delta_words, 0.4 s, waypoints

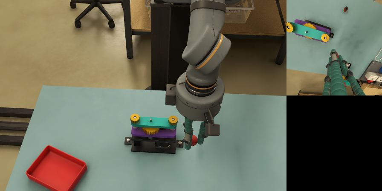R 106 741 491, 0 100 0, 57 0 82, 25. Base. Camera 857, -2 76 65, 100 2 0

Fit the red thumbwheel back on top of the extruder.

R left 68 up 41 away 43 tipaway 0 close 11
